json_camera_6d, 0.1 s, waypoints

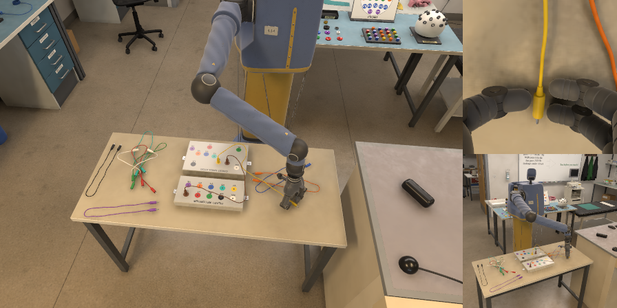R 286 229 1434, 9 70 71, 69 -55 46, 17, tips 0 -21 159, 15 19 160, -15 19 160. Base. Camera 1249, 0 -64 -77
{"arm": {"position": [0.286, 0.229, 1.434], "rotation": [-0.715, -0.450, 0.534, 0.693, -0.552, 0.463], "gripper": 0.017, "thumb": [0.000, -0.021, 0.159], "index": [0.015, 0.019, 0.160], "middle": [-0.015, 0.019, 0.160]}, "base": [0.000, 0.000, 0.000]}

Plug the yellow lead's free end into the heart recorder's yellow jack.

{"arm": {"position": [0.285, 0.231, 1.436], "rotation": [-0.716, -0.449, 0.535, 0.693, -0.551, 0.464], "gripper": 0.017, "thumb": [0.000, -0.020, 0.159], "index": [0.015, 0.019, 0.160], "middle": [-0.015, 0.019, 0.160]}, "base": [0.000, 0.000, 0.001]}
